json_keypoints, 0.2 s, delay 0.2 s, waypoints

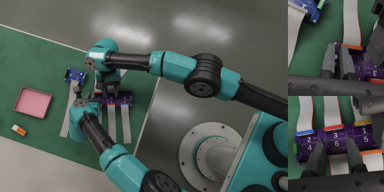R 767 6 41, -35 62 -71, 88 48 0, 37. L 832 62 32, 34 -62 -71, -88 -48 0, 9. Camera 559 91 946, 8 -15 -99, -88 -47 0
{"right": {"points": [808.9, -68.5, 126.1, 742.6, -8.2, 41.4, 792.3, 19.3, 41.1]}, "left": {"points": [791.9, 135.5, 117.7, 819.8, 54.6, 32.3, 845.1, 68.6, 32.2]}}

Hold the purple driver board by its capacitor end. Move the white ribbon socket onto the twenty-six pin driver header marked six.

{"right": {"points": [808.4, -69.1, 125.9, 737.8, -10.9, 41.3, 797.2, 21.8, 41.3]}, "left": {"points": [791.6, 135.3, 117.6, 815.4, 52.4, 32.0, 849.4, 71.2, 32.1]}}
